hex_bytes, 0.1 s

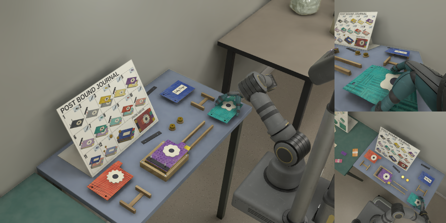R 309 1244 1504, -44 75 -50, -80 -8 59, 81, tips 13 -16 100, 17 90 104, 4 93 104. Base. Camera 1264, 2 64 76, 100 -4 0

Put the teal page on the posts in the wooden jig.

8208027DD800800800000800800800800800800800800800800800800
